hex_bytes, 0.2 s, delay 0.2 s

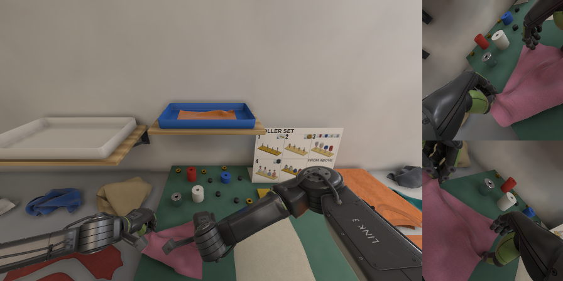R -39 581 282, 0 100 4, -21 -4 98, 53, tips 15 13 124, 21 81 125, 4 81 126, -12 81 122, -28 83 109. L -225 563 280, 1 100 2, -28 2 -96, 0, tips 15 -53 119, 22 -59 126, 4 -56 125, -12 -50 122, -28 -52 109. Base. Head 0 32. Camera 612, 0 52 85, 100 0 0

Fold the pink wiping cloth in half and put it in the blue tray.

7F38108007CB7F37FF4657FF7E18008008238018008258008008278007FE81A7F9800800800800800800FFF800800800800800800800800800800800800800800800800800800800800
